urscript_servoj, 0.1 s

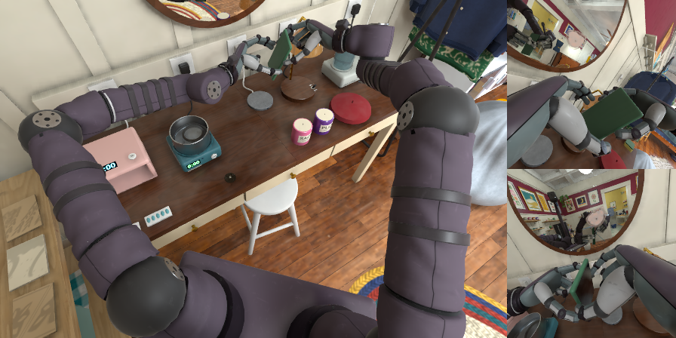R joints -16 58 -18 65 -98 -57 123, 760 107 316, -25 80 -55, 87 43 23, 42, tips 15 2 140, 16 81 141, 7 38 66, -9 37 58, -23 35 52. L joints 55 60 61 94 125 16 -132, 756 134 292, 48 -84 -26, -87 -42 -25, 86, tips 15 9 140, 23 -92 141, 6 -91 141, -9 -35 61, -23 -34 55. Torso joints 528. Camera 43 19 779, 53 13 -84, 24 -97 0
servoj([-0.2772, 1.0180, -0.3171, 1.1371, -1.7034, -0.9913, 2.1395]) # right
rq_move(161) # right
set_thumb([0.015, 0.002, 0.140]) # right
set_index([0.016, 0.081, 0.141]) # right
set_middle([0.007, 0.038, 0.066]) # right
set_ring([-0.009, 0.037, 0.058]) # right
set_little([-0.023, 0.035, 0.052]) # right
servoj([0.9643, 1.0502, 1.0623, 1.6424, 2.1781, 0.2817, -2.3077]) # left
rq_move(63) # left
set_thumb([0.015, 0.009, 0.140]) # left
set_index([0.023, -0.092, 0.141]) # left
set_middle([0.006, -0.091, 0.141]) # left
set_ring([-0.009, -0.035, 0.061]) # left
set_little([-0.023, -0.034, 0.055]) # left
set_torso([0.528])

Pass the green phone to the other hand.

servoj([-0.2770, 1.0176, -0.3168, 1.1363, -1.7037, -0.9921, 2.1402]) # right
rq_move(196) # right
set_thumb([0.017, 0.033, 0.137]) # right
set_index([0.018, 0.049, 0.132]) # right
set_middle([0.007, 0.038, 0.065]) # right
rq_move(57) # left
set_thumb([0.015, 0.009, 0.139]) # left
set_index([0.023, -0.094, 0.141]) # left
set_middle([0.006, -0.094, 0.141]) # left
set_ring([-0.009, -0.034, 0.068]) # left
set_little([-0.022, -0.032, 0.061]) # left
